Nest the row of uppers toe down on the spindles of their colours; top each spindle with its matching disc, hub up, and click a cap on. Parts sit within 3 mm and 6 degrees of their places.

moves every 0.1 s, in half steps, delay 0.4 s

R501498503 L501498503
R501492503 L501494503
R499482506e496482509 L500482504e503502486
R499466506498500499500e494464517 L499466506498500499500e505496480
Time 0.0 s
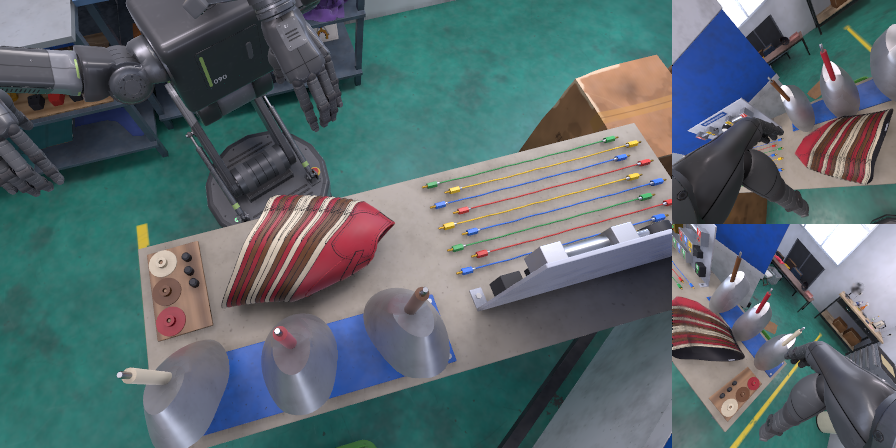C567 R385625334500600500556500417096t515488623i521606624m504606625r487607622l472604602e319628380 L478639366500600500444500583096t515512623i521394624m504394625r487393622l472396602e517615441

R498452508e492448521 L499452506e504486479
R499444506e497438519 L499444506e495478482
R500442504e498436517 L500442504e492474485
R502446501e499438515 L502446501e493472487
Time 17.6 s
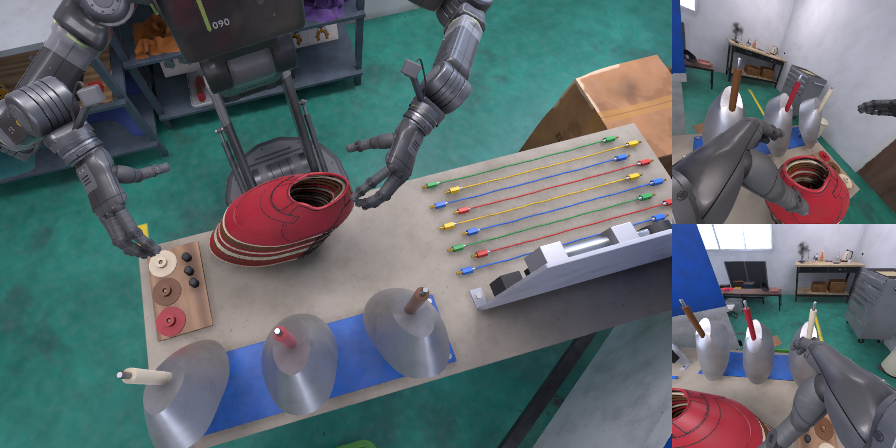C567 R420656325560580501504499400096t515470612i521624612m504625613r487625609l471620590e333667375 L507666353413549489491507599096t515512623i521398625m503394626r487393622l473399604e568662459

L524476546506500487500
hold
hold
L501500498
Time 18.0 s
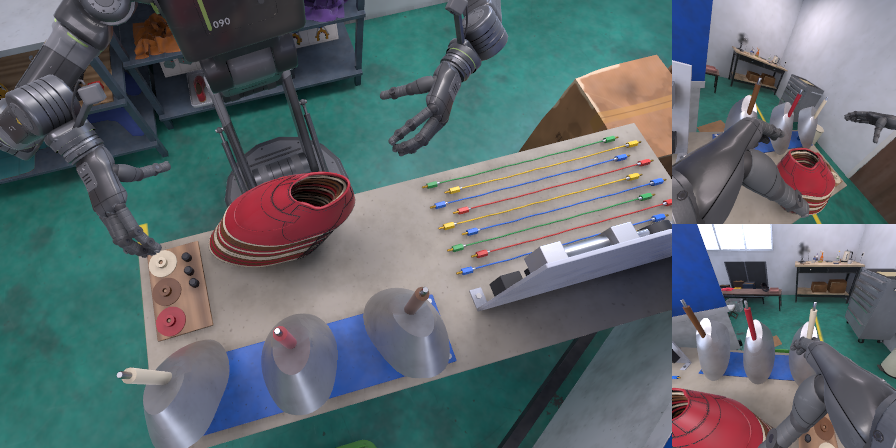C567 R420656326560580501504498400096t515470612i521624612m504625613r487625609l471620590e332667375 L522655373414549487490509599096t516512623i521398625m503394626r487393622l473398604e571647481

hold
hold
hold
hold
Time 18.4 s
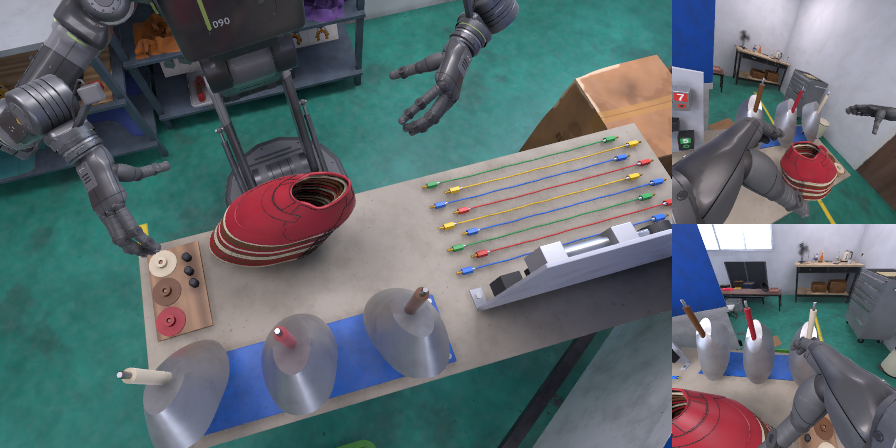C567 R420656325560580501504499400096t515470612i521624612m504625613r487625609l471620590e332667375 L524653377416553488490507599096t516512623i521398625m503394626r487393622l473398604e571644484

hold
hold
B500503500
B501510499
B502521498
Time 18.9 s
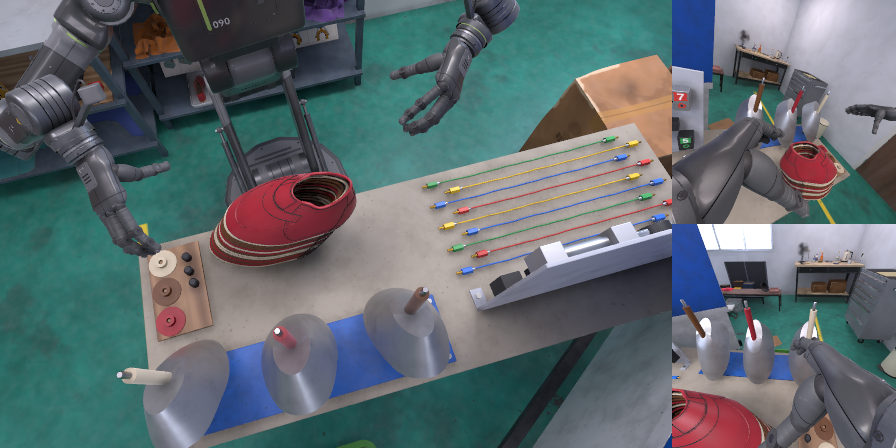C567 R420656325560580501504499400096t515470612i521624612m504625613r487625609l471620590e333667375 L524653377416553488490507599096t516512623i521398625m503394626r487393622l473398604e571644484

B502532497
B503543496
B504550495
B504555495
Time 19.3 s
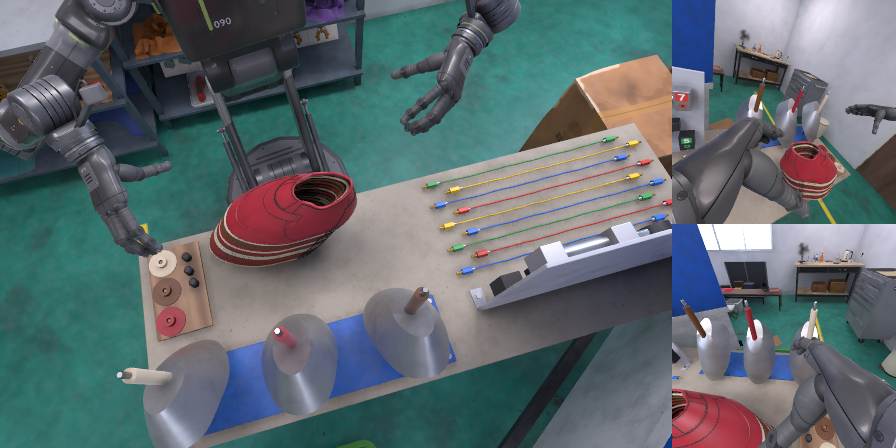C567 R422657326561580501504499400096t515470612i521624612m504625613r487625609l471620590e336667376 L526653378416553488490507599096t516512623i521398625m503394626r487393622l473398604e575644485

B504559494
B505560494
B505560494
B505558495
